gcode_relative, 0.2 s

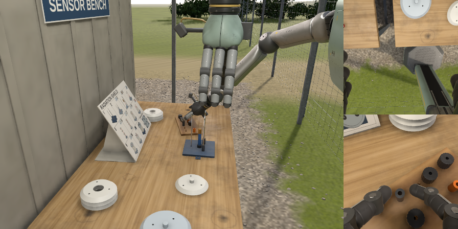R 704 -478 62, 73 -16 -66, -18 -98 5, 22, tips 0 -21 145, 23 103 129, 0 19 147, -23 99 132. L 448 352 496, 0 0 -100, 0 -100 0, 126, tips 0 76 145, 23 -74 147, 0 -74 147, -23 -74 147. Base. Camera 397 915 660, 25 -89 -38, -96 -26 0

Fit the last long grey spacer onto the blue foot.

T1 G91 G1 X0.8 Y0.6 Z-10.7 A0.0 B0.0 C0.0 S22.4
